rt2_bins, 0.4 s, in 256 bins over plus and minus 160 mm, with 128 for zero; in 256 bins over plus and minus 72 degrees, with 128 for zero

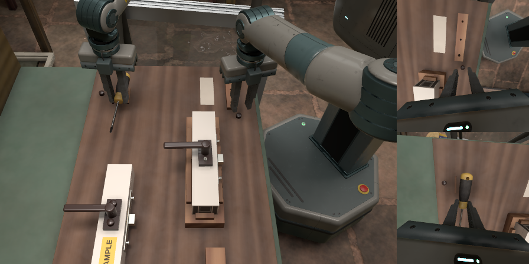R 766 -208 70, 0 3 -100, -83 56 2, 26. L 486 -27 71, 0 -1 -100, -97 23 0, 30. Base. Camera 905 454 790, -30 -51 -80, -87 49 2

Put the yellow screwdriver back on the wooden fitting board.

0 129 127 116 128 128 129 254 128 128 128 128 128 128 195 128 128 128
